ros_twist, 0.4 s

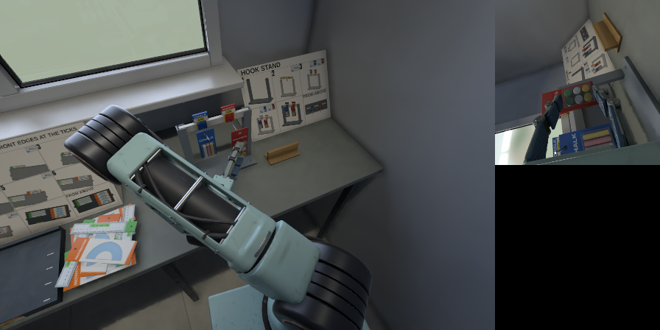R 500 7 156, 83 -55 5, 7 1 -100, 68. Base. Camera -6 115 733, 61 -17 -77, -26 -96 0

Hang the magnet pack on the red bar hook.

twist: {linear: {x: 0.040, y: 0.010, z: -0.012}, angular: {x: 0.00, y: 0.00, z: 0.00}}
gripper: {position: 0.065}
cmd_vel: {linear: {x: 0.000, y: 0.000}, angular: {z: 0.000}}
